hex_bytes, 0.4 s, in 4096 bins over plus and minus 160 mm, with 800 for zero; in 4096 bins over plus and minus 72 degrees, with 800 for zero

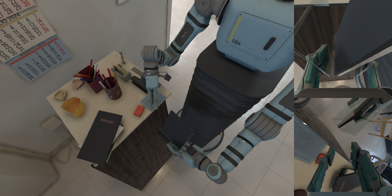R -24 596 323, -2 85 -53, 8 -52 -85, 38. L 88 754 173, -53 56 63, 76 -1 65, 70. Camera 1661, -7 86 51, 100 8 0

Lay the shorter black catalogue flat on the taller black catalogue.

A4F8AD77575F973B4BB528008008008008008007F8
